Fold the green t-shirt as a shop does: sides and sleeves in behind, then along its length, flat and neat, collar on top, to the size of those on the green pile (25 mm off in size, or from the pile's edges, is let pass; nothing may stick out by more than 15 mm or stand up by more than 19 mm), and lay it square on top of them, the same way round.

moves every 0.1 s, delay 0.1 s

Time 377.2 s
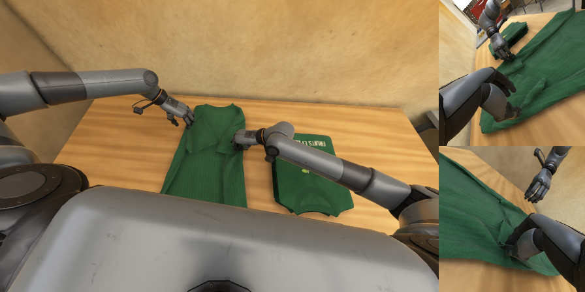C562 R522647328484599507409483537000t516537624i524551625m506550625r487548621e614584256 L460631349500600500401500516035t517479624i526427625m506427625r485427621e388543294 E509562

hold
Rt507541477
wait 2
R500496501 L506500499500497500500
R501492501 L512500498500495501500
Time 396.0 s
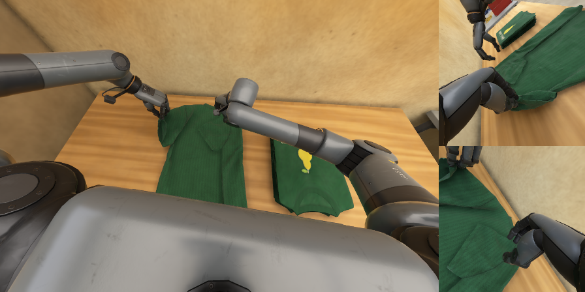C562 R508622354501600498460503592030t517523623i526570624m506571624r485570621e592584285 L440619351492600500400492499000t516461624i524449625m506450625r487452621e384531283 E509562

R536492479502503501500
R534493480500504500500
R533494480499504500500
R533494479499504500500
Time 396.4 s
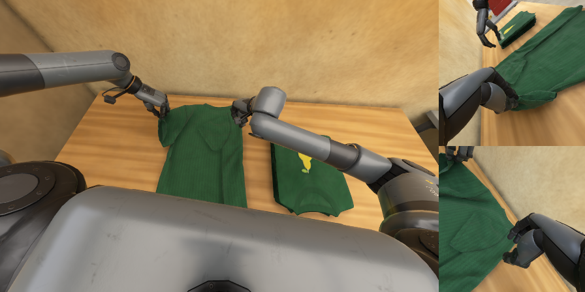C562 R524618344500600501465499594030t517523623i526570624m506571624r485570621e606583272 L440619351492600500400492499000t516461624i524449625m506450625r487452621e384531283 E509562

R534494478499505499500e526486471
R534495477500505499500e525483469
R534496477500504500500
R532497478499504500500
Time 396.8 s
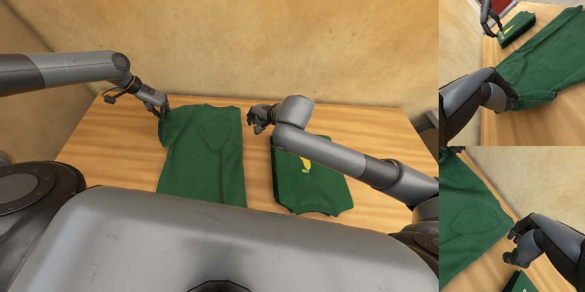C562 R539616335500600501472499596030t517523623i526570624m506571624r485570621e617577259 L440619351492600500400492499000t516461624i524449625m506450625r487452621e384531283 E509562

R525498483499504500500
R517499489
R512500491500502499500e505496484
R506499492500500499500e494524481
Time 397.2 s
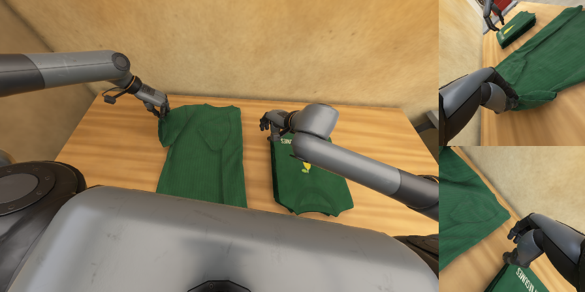C562 R549615328500600500476500597030t517523623i526570624m506571624r485570621e624570246 L440619351492600500400492499000t516461624i524449625m506450625r487452621e384531284 E509562

R507498493501500500500e470566469
R512500493500502500500e464567467
R511501495e478533482
Re493508496
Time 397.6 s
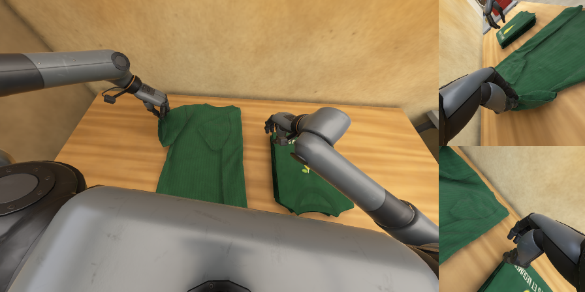C562 R553615324499600500478500598030t517523623i526570624m506571624r485570621e616589234 L440619351492600500400492499000t516461624i524449625m506450625r487452621e384531284 E509562

hold
hold
hold
hold
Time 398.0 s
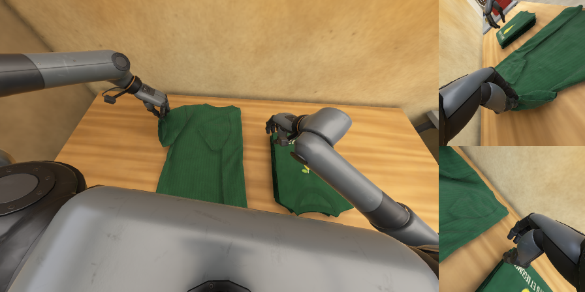C562 R553615324500600500478500598030t517523623i526570624m506571624r485570621e614591233 L440619351492600500400492499000t516461624i524449625m506450625r487452621e384531283 E509562

hold
R499500500
hold
hold
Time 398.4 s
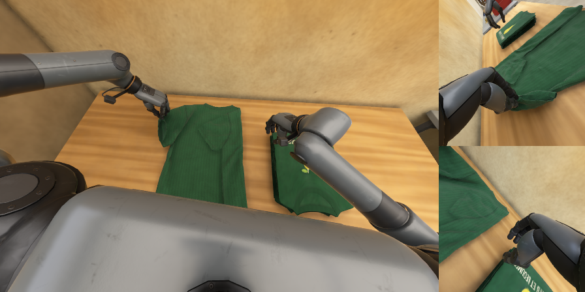C562 R553615324500600500478500598030t517523623i526570624m506571624r485570621e614592233 L440619351492600500400492499000t516461624i524449625m506450625r487452621e384531283 E509562

hold
L509495500500497500500
L519491502500495500500
L524491503500494500500
L524493502500493500500
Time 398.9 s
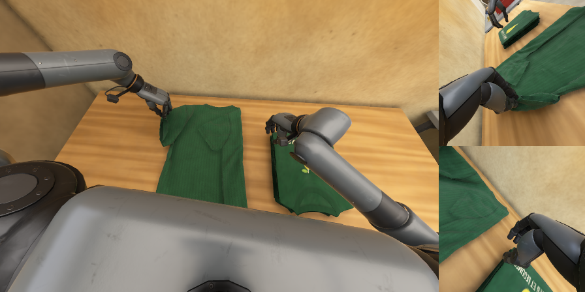C562 R553615324500600500478500598030t517523623i526570624m506571624r485570621e614592233 L445617352492600500400492495000t516461624i524449625m506450625r487452621e384531284 E509562

L523494502500493500500
L523495502500494500500
L523497503501494500500
L523498503501494500500
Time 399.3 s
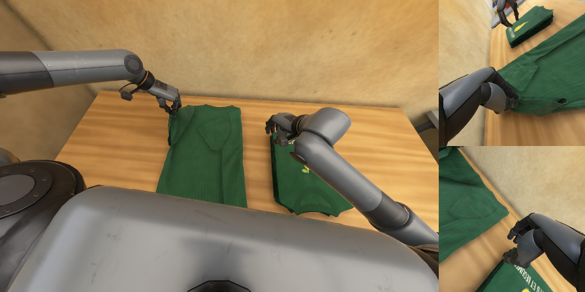C562 R553615324500600500478500598030t517523623i526570624m506571624r485570621e614592233 L455614353491600498402491485000t516461624i524449625m506450625r487452621e385532287 E509562

L524498503500493500500
L524499503500493500500
L524501503500493500500
L525503503500492501500
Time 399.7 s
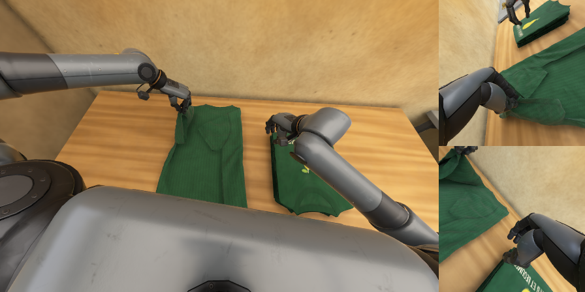C562 R553615324500600500478500598030t517523623i526570624m506571624r485570621e614592233 L465614354491600498404491475000t516461624i524449625m506450625r487452621e388533291 E509562

L527506504500492501500e511505517
L528509504500492501500
L527511504500492501500
L527512504500492501500
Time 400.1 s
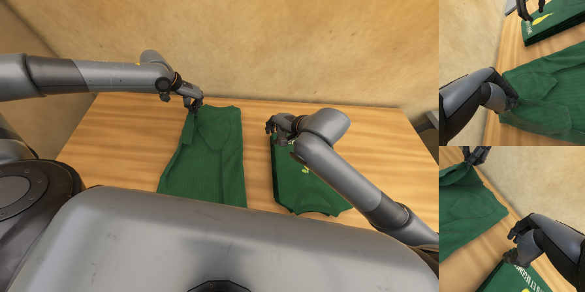C562 R553615324500600500478500598030t517523623i526570624m506571624r485570621e614592233 L477617356490599496407489464000t516461624i524449625m506451625r487452621e392537298 E509562

L525512504500492501500
L524513503500492501500
L521513503500491501500
L518513502500492501500
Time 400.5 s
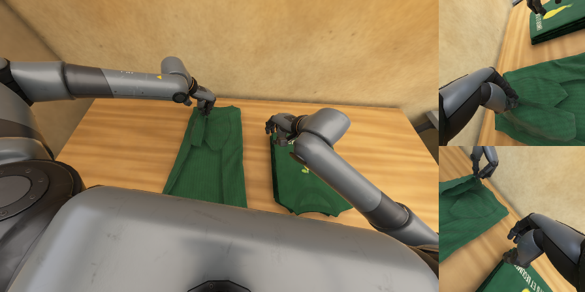C562 R553615324500600500478500598030t517523623i526570624m506571624r485570621e614592233 L488622357489599494413487453000t516461624i524449625m506451625r487452621e399543306 E509562

L516512502499493501500
L514512502499495501500
L513512501499496501500
L512512501500495501500e512508508
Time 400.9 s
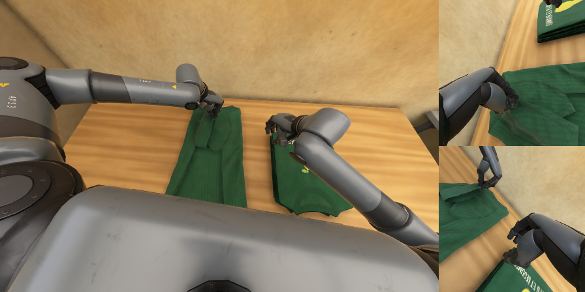C562 R553615324500600500478500598030t517523623i526570624m506571624r485570621e614592233 L496628358488599491418485444000t516461624i524449625m506451625r487452621e405549310 E509562

L512512502500495501500
L512512502499496501500
L510512501499496501500
L509512500499495501500
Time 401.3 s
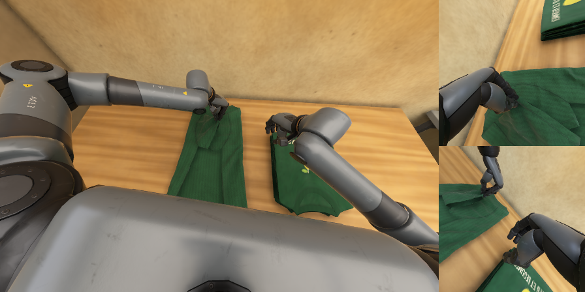C562 R553615324500600500478500598030t517523623i526570624m506571624r485570621e614592233 L501633359486598489423483439000t516461624i524449625m506451625r487452621e410552314 E509562

L508513501499495501500
L507513501500495501500
L505514500500496501500
L503513500500496501500
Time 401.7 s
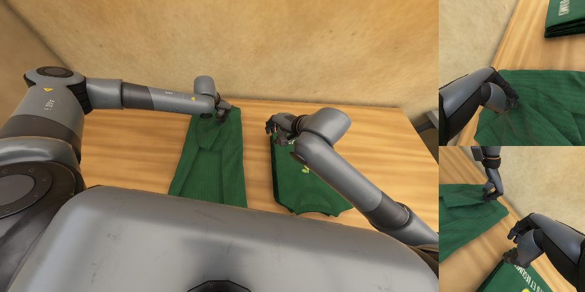C562 R553615324500600500478500598030t517523623i526570624m506571624r485570621e614592233 L504638359486598487428480433000t516461624i524449625m506451625r487452621e415557316 E509562

L501508500
L501502500500499500500
hold
hold
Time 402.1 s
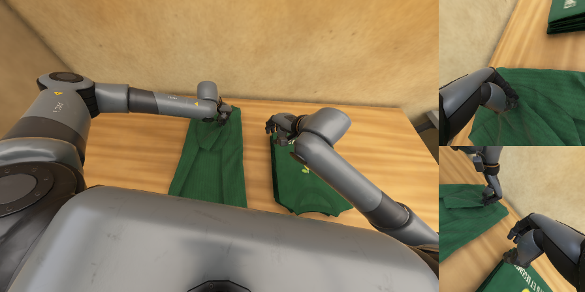C562 R553615324500600500478500598030t517523623i526570624m506571624r485570621e614592233 L505642359485598486431480431000t516461624i524449625m506451625r487452621e416560316 E509562

hold
L503501501499499501500
L507502503
L508502503499499500500
L508501503500498500500
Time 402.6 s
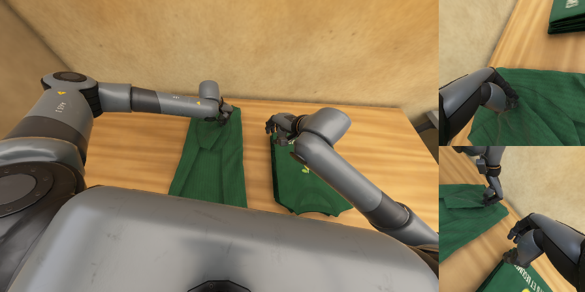C562 R553615324500600500478500598030t517523623i526570624m506571624r485570621e614592233 L507643360485598485431478430000t516461624i524449625m506451625r487452621e419560317 E509562

L506502503500498501500
L505502502499499501500
L504503502
L504503502500499500500
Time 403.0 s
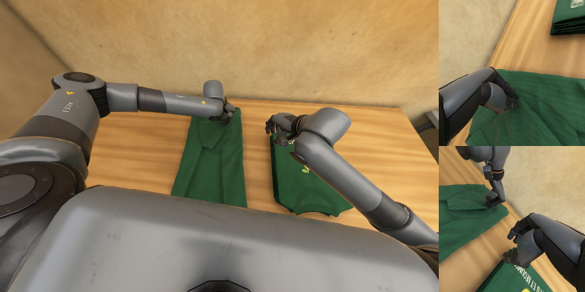C562 R553615324500600500478500598030t517523623i526570624m506571624r485570621e614592233 L510643361484597483433477429000t516461624i524449625m506451625r487452621e422561318 E509562

L504504501
L503504501499499501500
L502504501499499501500
L502504501
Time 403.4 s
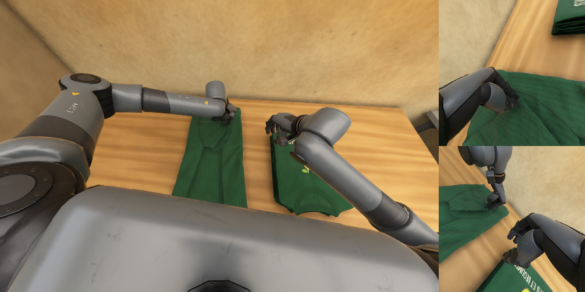C562 R553615324500600500478500598030t517523623i526570624m506571624r485570621e614592233 L511645362484597482434476429000t516461624i524449625m506451625r487452621e424562318 E509562

hold
L500501500
hold
hold
hold
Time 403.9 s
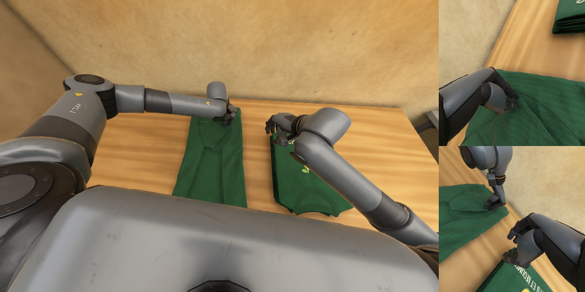C562 R553615324500600500478500598030t517523623i526570624m506571624r485570621e614592233 L512646362483597482435476428000t516461624i524449625m506451625r487452621e425563319 E509562

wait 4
L501500500t507463480i498523488m500510494r500499501
L502501501500499500500t504482491i499508496m500498498r499490501
L502501501t501508499i501488500m500488499r499483501
L502501501t501519500i502480500m500483500r498482500
Lt501522501i502480500m500483500r499490499
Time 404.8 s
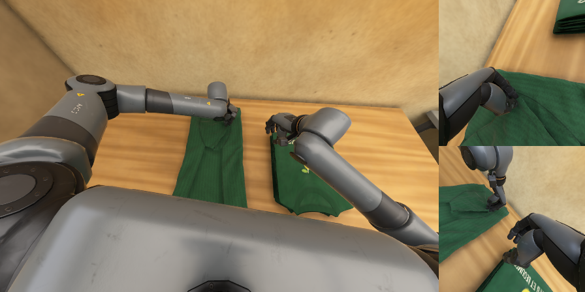C562 R553615324500600500478500598030t517523623i526570624m506571624r485570621e614592233 L512647362484597482435476428002t516462622i524444625m506443624r486440622e426563319 E509562

L501500501t500514501m500487501r499491499
L502499501t500505500i500496499
L502499501
L502499502t500499500r500498500
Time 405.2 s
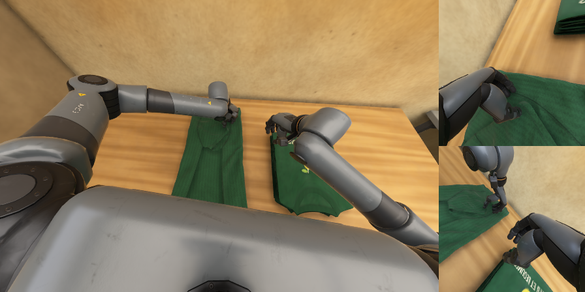C562 R553615324500600500478500598030t517523623i526570624m506571624r485570621e614592233 L513647363484597482435476428036t517480623i526427624m506427625r485428621e426563319 E509562

L501499502
L501498502
L502498502
L503498503
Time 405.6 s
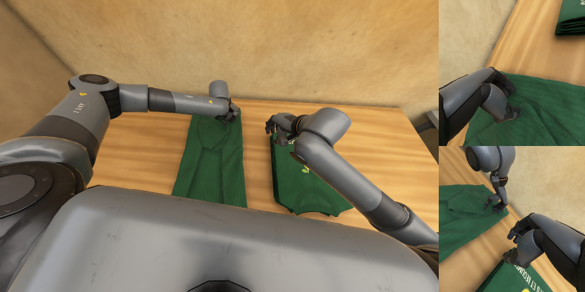C562 R553615324500600500478500598030t517523623i526570624m506571624r485570621e614592233 L514646363484597482435476428035t517479624i526428624m506427625r485427621e427563319 E509562

L503497504500500499500
L503496504501500499500e502496502
L503495503501500499500
L503493503501500499500
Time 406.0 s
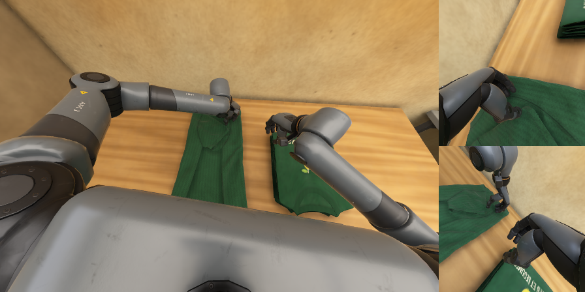C562 R553615324500600500478500598030t517523623i526570624m506571624r485570621e614592233 L515645365485597483435477428035t517479624i526428624m506427625r485427621e428562320 E509562

L502492502502500499500
L500492501502501498500
L499491500502501498500
L498489499502501498500
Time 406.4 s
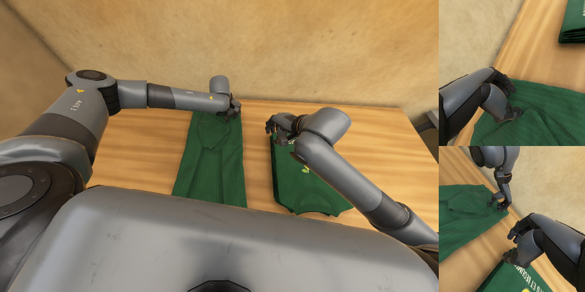C562 R553615324500600500478500598030t517523623i526570624m506571624r485570621e614592233 L516641366487598485434480428035t517479624i526428624m506427625r485427621e427561320 E509562

L497488498502501498500
L496488498502502498500
L496488498502502498500
L492487498502504498500
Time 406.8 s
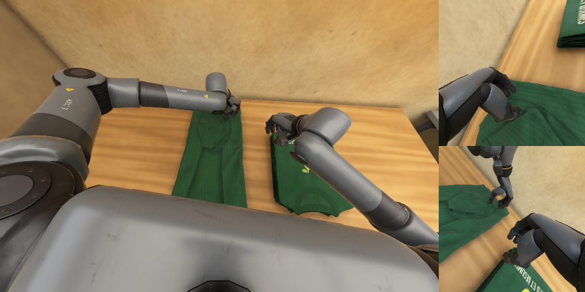C562 R553615324500600500478500598030t517523623i526570624m506571624r485570621e614592233 L515636365489599489432485429035t517479624i526428624m506427625r485427621e423559319 E509562

L488486496502507497500
L482484494502508497500
L476484492502508497500
L471484491502508497500e470480485
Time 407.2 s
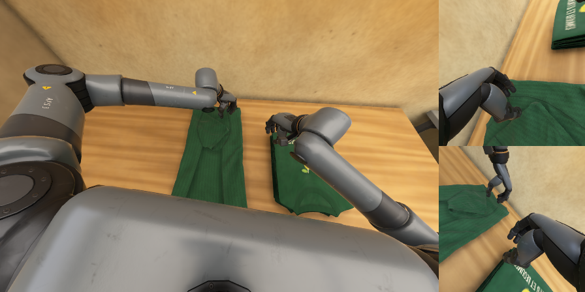C562 R553615324500600500478500598030t517523623i526570624m506571624r485570621e614592233 L508629363493600493424490435035t517479624i526428624m506427625r485427621e415555316 E509562

L468484490502508497500
L466485489502508497500
L465487489501508497500
L466489489501509497500
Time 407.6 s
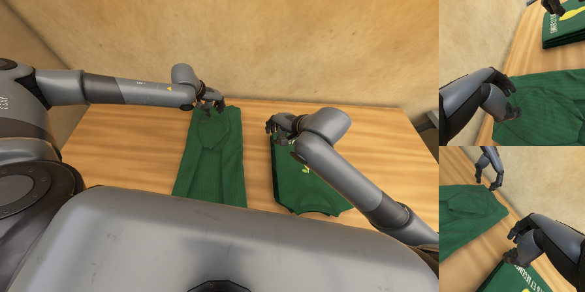C562 R553615324500600500478500598030t517523623i526570624m506571624r485570621e614592233 L494623359497600498417496445035t517479624i526428624m506427625r485427621e401547308 E509562

L467491489502508498500
L468494488501507499500
L470496488500507500500
L471497488499507500500
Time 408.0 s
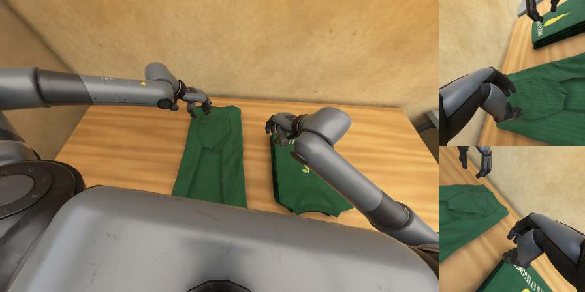C562 R553615324500600500478500598030t517523623i526570624m506571624r485570621e614592233 L480619354500600500411500455035t517479624i526428624m506427625r485427621e391539297 E509562

L470497487499507500500
L469497486500507500500
L469497485500507501500
L468498485499507501500
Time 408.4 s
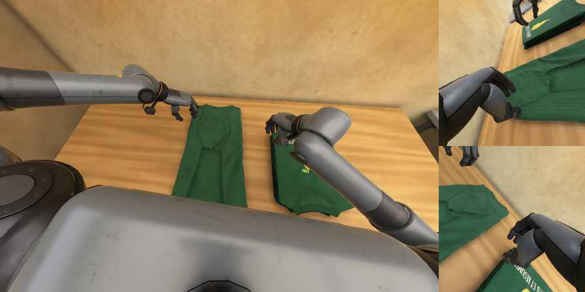C562 R553615324500600500478500598030t517523623i526570624m506571624r485570621e614592233 L466618348500600500406500465035t517479624i526428624m506427625r485427621e385533287 E509562

L468498485499507500500
L468499484500507500500
L470499484500507500500
L481499490
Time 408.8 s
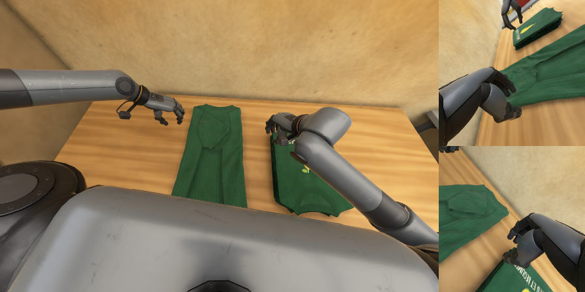C562 R553615324500600500478500598030t517523623i526570624m506571624r485570621e614592233 L452617341500600500403500475035t517479624i526428624m506427625r485427621e382528276 E509562

hold
L500501501499501501500
L501501501
hold
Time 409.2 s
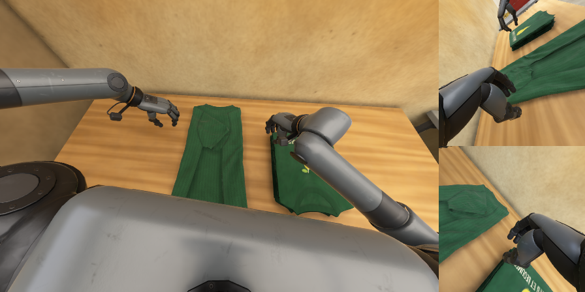C562 R553615324500600500478500598030t517523623i526570624m506571624r485570621e614592233 L449617340500600500402500478035t517479624i526428624m506427625r485427621e381526273 E509562

hold
B495500500
B486500501
B476500503
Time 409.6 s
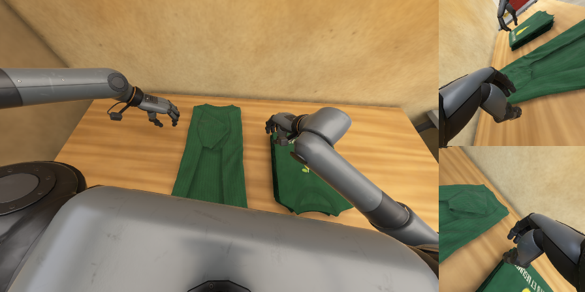C562 R553615324500600500478500598030t517523623i526570624m506571624r485570621e614591233 L449617339500600499402499478035t517479624i526428624m506427625r485427621e381526273 E509562

B467500505
B459500507
B451500508
B445499508
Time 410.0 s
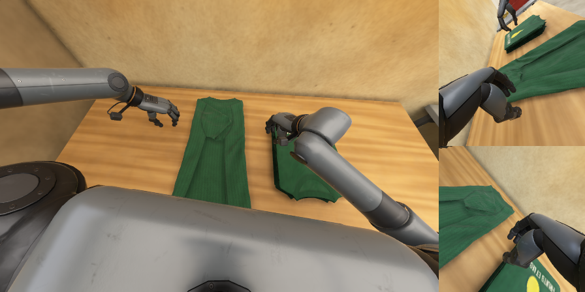C562 R553615324500600500478500598030t517523623i526570624m506571624r485570621e614592236 L449617340500600499402500478035t517479624i526428624m506427625r485427621e382526277 E509562

B440499508
R500499498 B437499508
B434500507
B432500508
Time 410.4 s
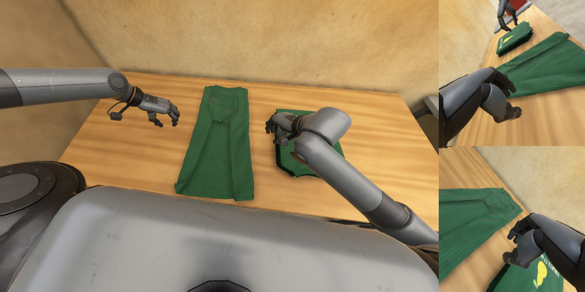C562 R553615324500600500478500598030t517523623i526570624m506571624r485570621e615592237 L449617340500600500403500478035t517479624i526428624m506427625r485427621e382526278 E509562

B432499509
B434499510
B438499508
B442500506
